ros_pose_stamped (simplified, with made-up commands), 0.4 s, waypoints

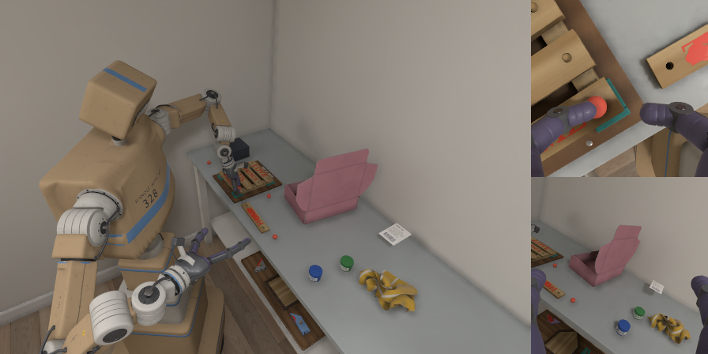R 371 -261 415, 51 86 -7, 83 -46 33, 126, tips 0 -74 146, 0 74 147. L 329 356 66, 29 4 -96, 10 -100 -1, 35, tips 0 24 130, 0 -27 137. Base. Camera 490 -800 1030, -2 79 -61, 100 5 3
right_pose: {position: {x: 0.3709, y: -0.2613, z: 0.4152}, orientation: {x: -0.567, y: -0.463, z: -0.640, w: 0.235}}
right_gripper: {position: 0.1261}
right_thumb: {thumb_x: 0.0000, thumb_y: -0.0744, thumb_z: 0.1461}
right_index: {index_x: 0.0000, index_y: 0.0736, index_z: 0.1467}
left_pose: {position: {x: 0.3292, y: 0.3559, z: 0.0659}, orientation: {x: -0.988, y: -0.046, z: -0.146, w: 0.012}}
left_gripper: {position: 0.0352}
left_thumb: {thumb_x: 0.0000, thumb_y: 0.0244, thumb_z: 0.1296}
left_index: {index_x: 0.0000, index_y: -0.0273, index_z: 0.1372}
base: {forward: 0.0000, left: 0.0000, turn_left: 0.000}

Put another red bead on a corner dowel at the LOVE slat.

right_pose: {position: {x: 0.3712, y: -0.2614, z: 0.4150}, orientation: {x: -0.567, y: -0.463, z: -0.640, w: 0.235}}
left_pose: {position: {x: 0.3293, y: 0.3555, z: 0.0702}, orientation: {x: -0.988, y: -0.047, z: -0.147, w: 0.006}}
left_gripper: {position: 0.0381}
left_thumb: {thumb_x: 0.0000, thumb_y: 0.0290, thumb_z: 0.1306}
left_index: {index_x: 0.0000, index_y: -0.0286, index_z: 0.1310}
base: {forward: 0.0001, left: -0.0002, turn_left: 0.001}
